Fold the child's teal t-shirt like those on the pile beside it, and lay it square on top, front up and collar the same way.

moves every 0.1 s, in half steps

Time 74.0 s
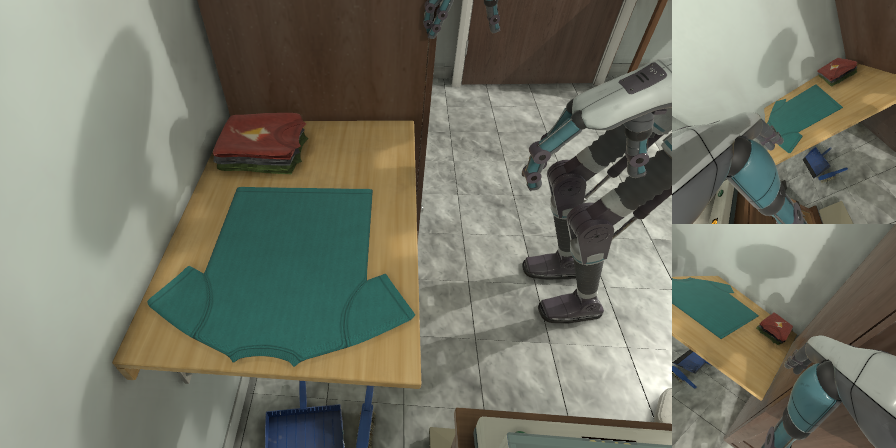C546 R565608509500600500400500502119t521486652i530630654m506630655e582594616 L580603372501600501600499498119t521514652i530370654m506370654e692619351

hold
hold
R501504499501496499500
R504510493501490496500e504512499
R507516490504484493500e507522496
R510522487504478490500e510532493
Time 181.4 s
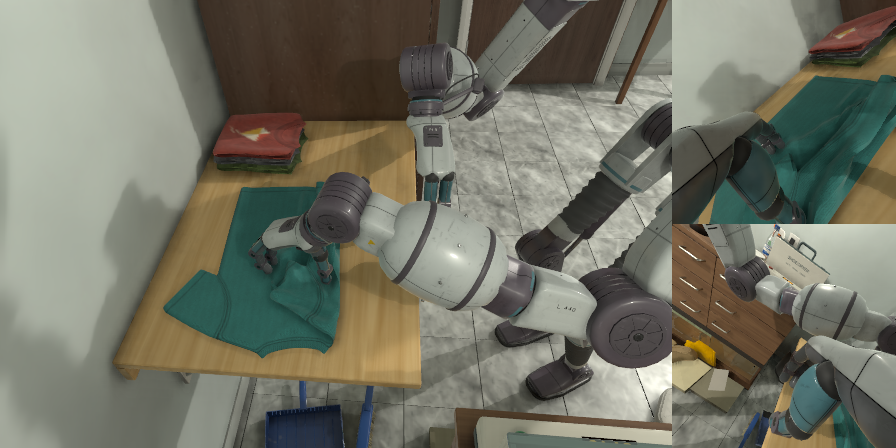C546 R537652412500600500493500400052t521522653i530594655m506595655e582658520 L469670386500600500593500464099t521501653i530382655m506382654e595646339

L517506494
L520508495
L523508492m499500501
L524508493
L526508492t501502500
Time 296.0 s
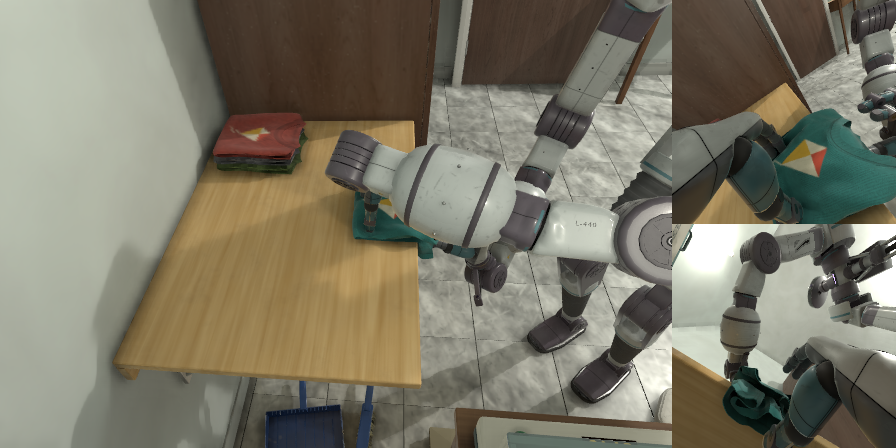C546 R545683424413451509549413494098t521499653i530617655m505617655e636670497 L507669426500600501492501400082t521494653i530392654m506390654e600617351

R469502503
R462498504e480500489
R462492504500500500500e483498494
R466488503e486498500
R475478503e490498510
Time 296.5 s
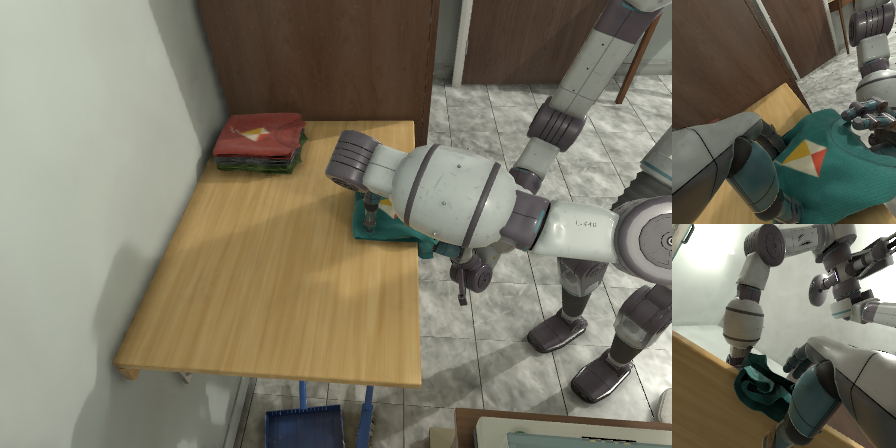C546 R536681425414450509550414495099t521498653i530618655m505618654e630669494 L507669426500600501492501400082t521494653i530392654m506390654e600617351

R480470503e496496516
R489464503e503494523
R499466501e507496521
R503478500
hold
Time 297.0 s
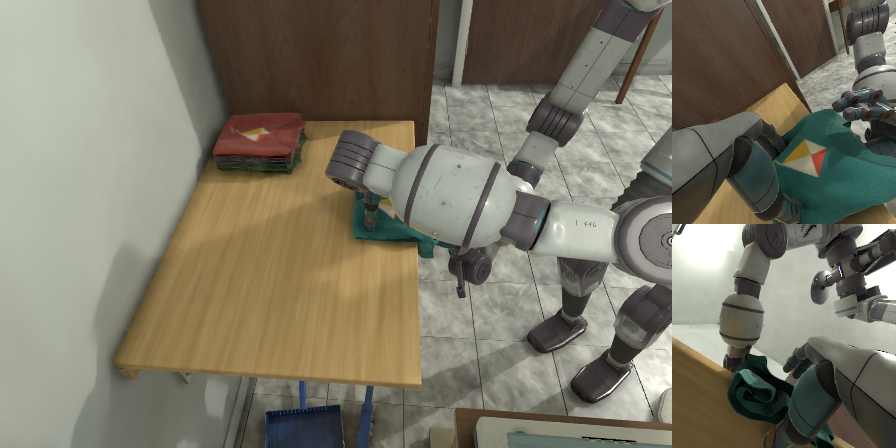C546 R535673425414450509550413495099t521498653i530618655m505618654e631669499 L507669426500600501492501400082t521494653i530392654m506390654e600617351

hold
hold
hold
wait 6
R506502497t500502500i500499500
R514502497500498497500i500498500m500499500
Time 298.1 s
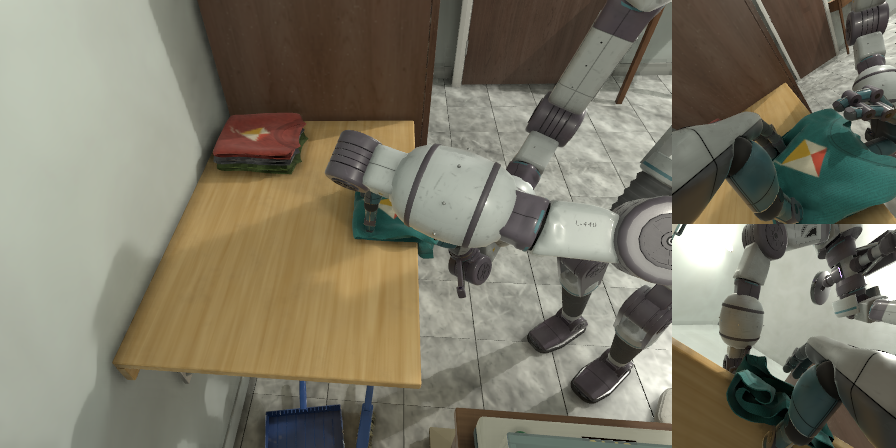C546 R536673425414450509550414495098t521499653i530618655m505618654e631669499 L507669426500600501492501400082t521494653i530392654m506390654e600617351

R521502496t500504500i500497500
R523500497t500501500i500498500m500498500
R520500497500500497500t500503500i500498500
R517500497t500501500i500498500
R514498497499500496500t500502500
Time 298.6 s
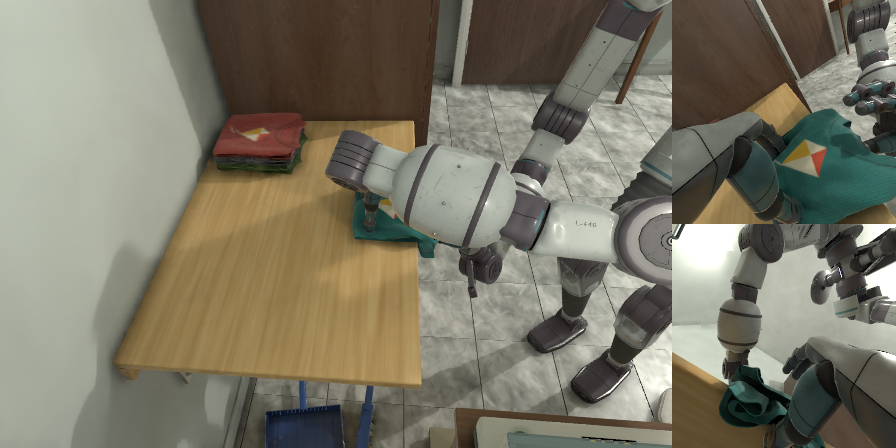C546 R541673424413452509548412495092t521502653i530614654m506616654e635669501 L507669426500600501492501400082t521494653i530392654m506390654e600617351

R513498499499500496500t500505500i500496500m500498500
R513498499500500494500t500502500i500498500m500497500
R510498499t500503500i500497500m500499500
R504498499500500494500t500510501i500493501m500496500
R500498500499500493500t500503500i500496500m500497500
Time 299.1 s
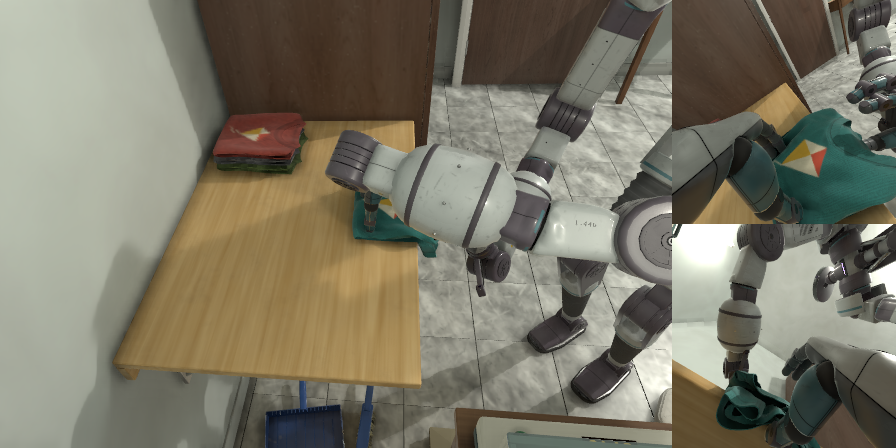C546 R543673424410457509543410495080t521510654i530608655m506612654e638668503 L507669426500600501492501400082t521494653i530392654m506390654e600617351

R500496500499500493500t500502500i500497500m500495500
R500496500499500493500t500500499i500498500m500495500
R500496500500500492500t500502500i500497500m500495500
R499496499500500492500t500504500i500496500m500495500
R499496499499500493500i500497500m500495500
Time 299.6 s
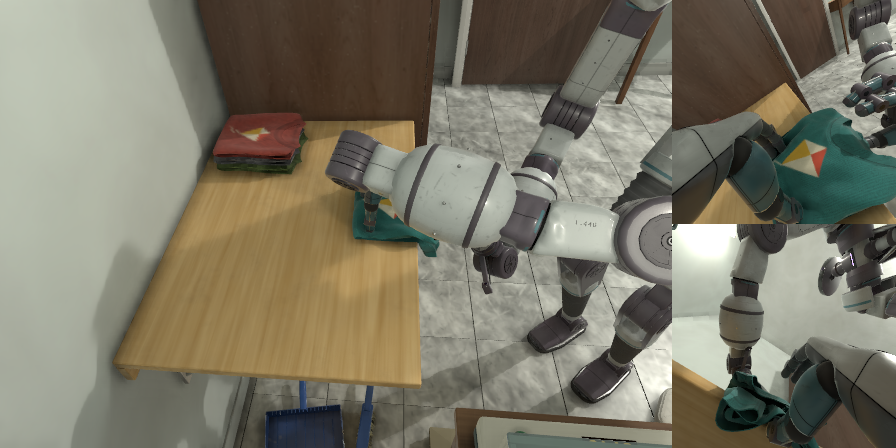C546 R543672424408462509538407496073t521511653i530604655m506606655e641668505 L507669426500600501492501400082t521494653i530392654m506390654e600617351

R499496501499500493500t500505500i500498500m500499500
R499496501500500492500t500500499m500499500e517498506
R497498500500500492500t500503500i500496500m500496500
R497496500499500493500t500504500i500495500m500495500
R494496500499500493500i500495500m500495500
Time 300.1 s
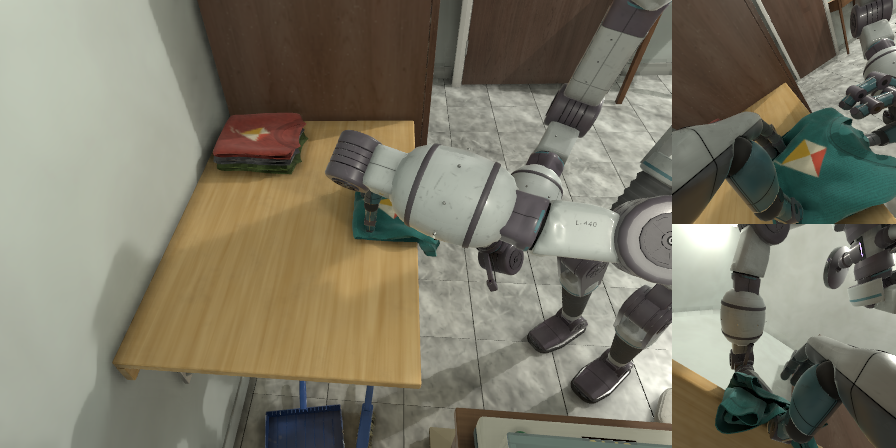C546 R542671424405469510531405497062t521517653i530599655m506600655e644668506 L507669426500600501492501400082t521494653i530392654m506390654e600617351

R494496500499500490500t500504500i500495500m500495500
R496496499499498490500t500504500i500495500m500495500
R497498500500500492500m500495500
R496498501500500492500t500504500i500496500m500495500
R496496501500500492500t500504500i500497500m500496500
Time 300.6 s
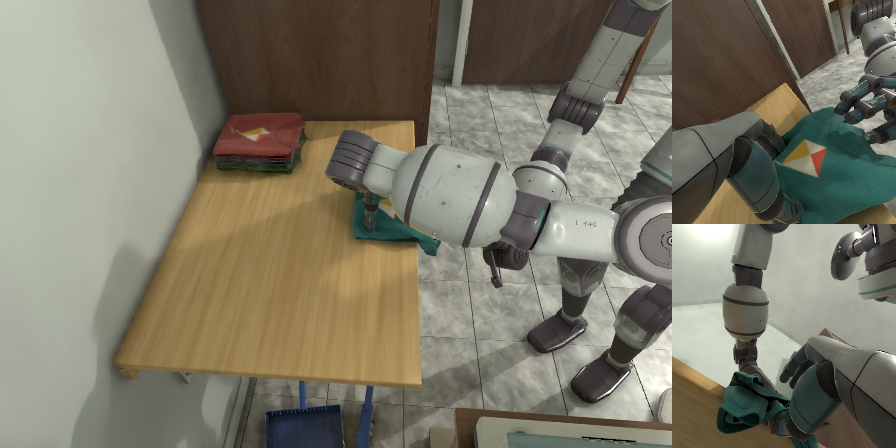C546 R541670424403477510523403497050t522522653i530592655m506592655e646667508 L507669426500600501492501400082t521494653i530392654m506390654e600617351

R497496500499500490500t500504500i500496500m500496500
R497496500499500490500t500504500i500497500m500497500
R496498499499500490500t500504500i500496500m500496500
R496496501500500492500t500504500i500497500
R494496500499500490500t500504500i500496500m500496500
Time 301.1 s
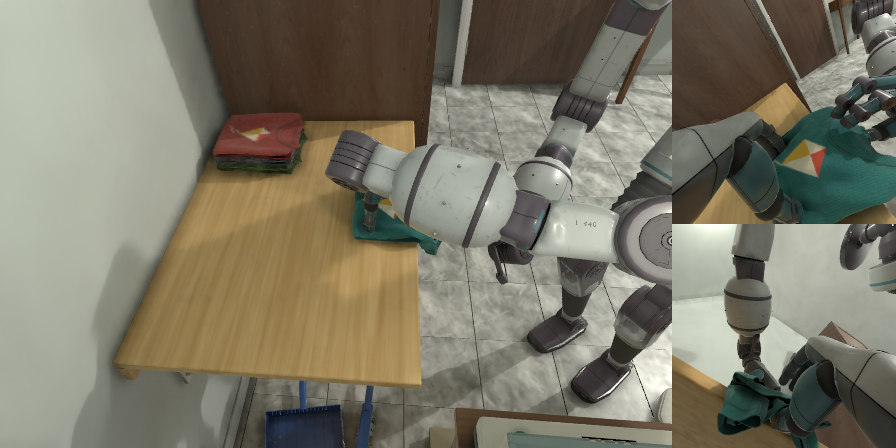C546 R540670424402485510515401498039t522527653i530587655m506587655e649666509 L507669426500600501492501400082t521494653i530392654m506390654e600617351

R496496501499500490500t500504500i500497500m500497500
R494496500499500490500t500504500i500496500m500496500
R496498501500500492500t500504500m500497500
R496496499499498490500t500504499i500496499
R497496500499498490500t500512498i500491498m500496499
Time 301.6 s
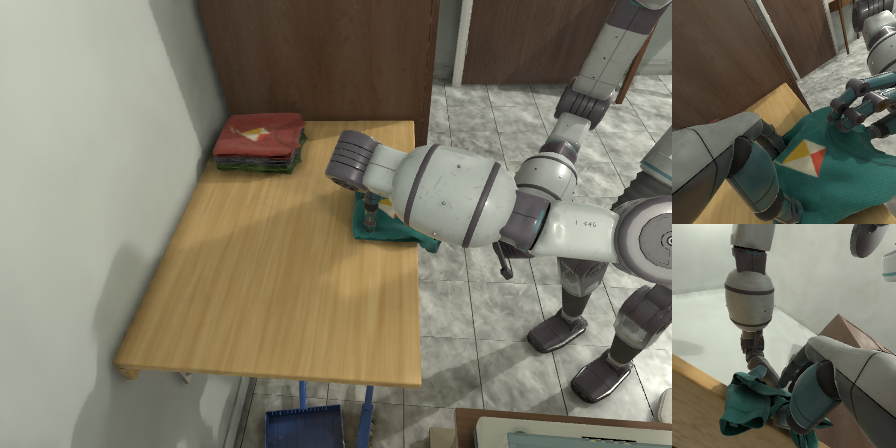C546 R539669424401493510507400499028t522533653i530581654m506583654e652666511 L507669426500600501492501400082t521494653i530392654m506390654e600617351

R497496500497500491500t499502500i500498500m500498500
hold
Rt500505499i500497499m500497499
Rm500496499
Rt500499500i500501500m500500501
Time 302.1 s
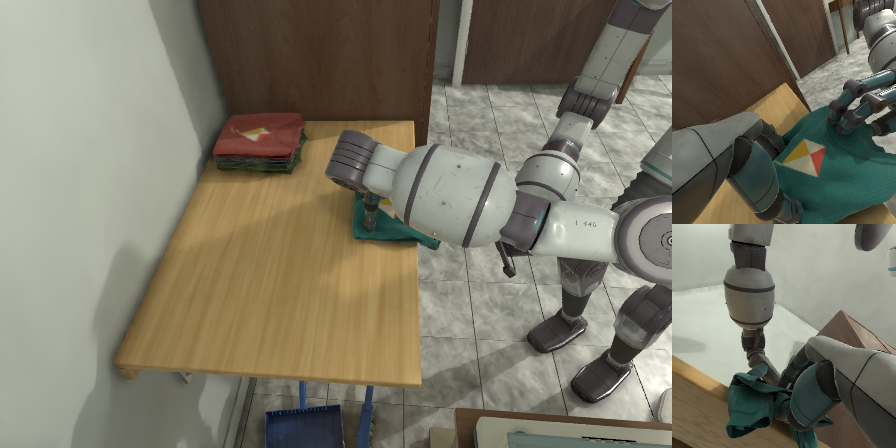C546 R539669424401496510504400500015t522541652i530575653m506578653e653666511 L507669426500600501492501400082t521494653i530392654m506390654e600617351

R497500500m500502501
hold
R497500500501500499500t500498501i500502501
hold
R497500500
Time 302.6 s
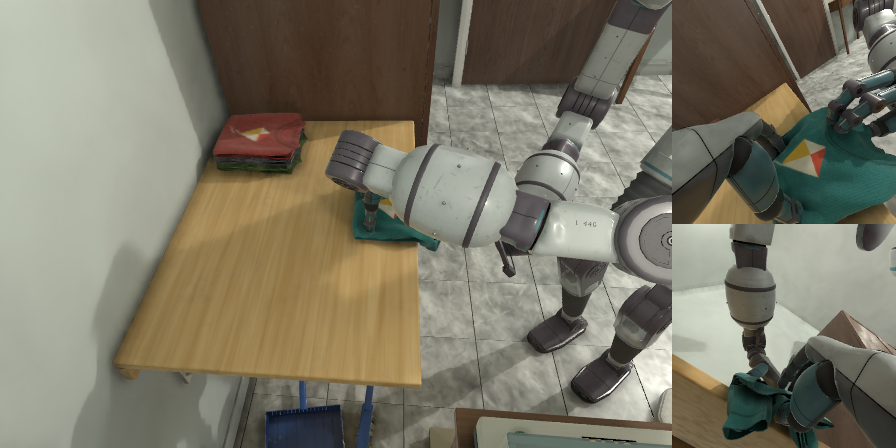C546 R538669424401497510503400499025t521535653i530580655m506580655e653666511 L507669426500600501492501400082t521494653i530392654m506390654e600617351

hold
hold
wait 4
R497496500499500499500t500501500i500499500e509502497
R496492501499500496500
R494488503499500496500
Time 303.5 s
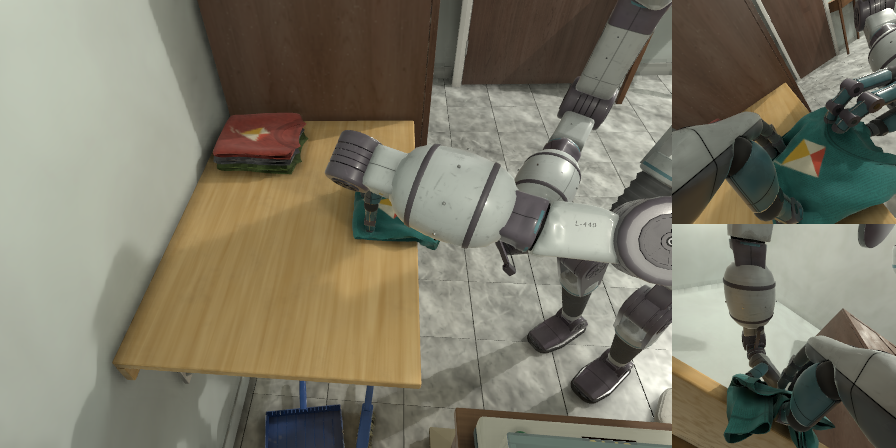C546 R538667425401498510502400500023t521536653i530580655m506580655e654666511 L507669426500600501492501400082t521494653i530392654m506390654e600617351

R493488501500500494500
R490490501499500493500
R489490500499500493500
R487494501499500493500
R487494501499500493500
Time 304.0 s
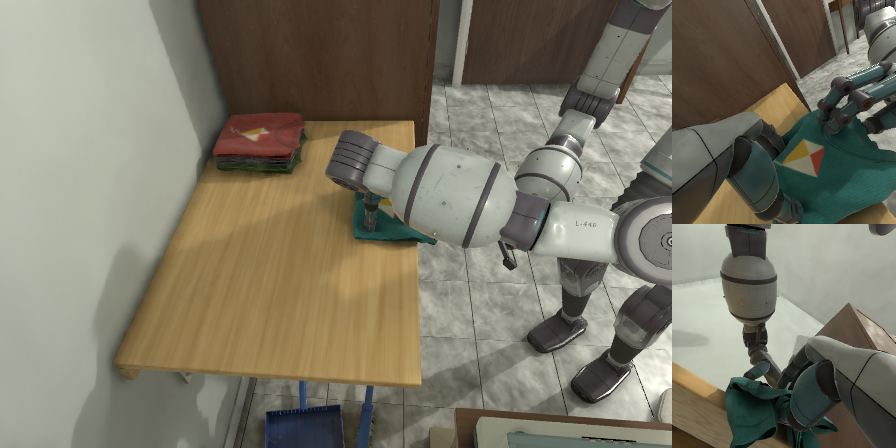C546 R535665425401504510496400501023t521536653i530580655m506580655e655666511 L507669426500600501492501400082t521494653i530392654m506390654e600617351

R486496503500500492500
R487498501500500492500t500502500i500498500m500498500
R492502500t500506500i500495500m500495500
R496506499i500494500m500495500
R497508500t500505500i500494500m500495500
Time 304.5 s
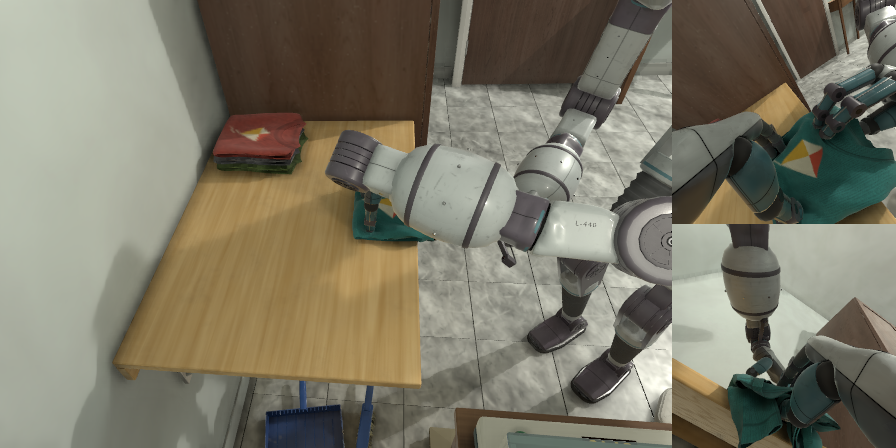C546 R533666425401509510491400501014t521541653i530575655m506576655e656666511 L507669426500600501492501400082t521494653i530392654m506390654e600617351

R497508500t500505500i500494500m500495500
Rt500505500i500494500m500495500
R500502500t500505500i500493500m500495500
Rt500506499i500493499m500494499
Rt500508499i500492499m500494499
